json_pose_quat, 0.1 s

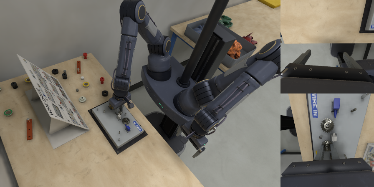R 402 -26 911, 0 0 -100, 98 19 0, 21. L 241 331 994, 0 0 -100, 0 -100 0, 110. Base. Camera 726 474 1791, -43 -48 -77, -84 52 15
{"right": {"position": [0.402, -0.026, 0.911], "rotation": [0.001, -0.636, -0.772, 0.001], "gripper": 0.021}, "left": {"position": [0.241, 0.331, 0.994], "rotation": [0.000, -1.000, 0.000, 0.001], "gripper": 0.110}, "base": [0.000, 0.000, 0.000]}

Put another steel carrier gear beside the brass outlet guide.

{"right": {"gripper": 0.036}}
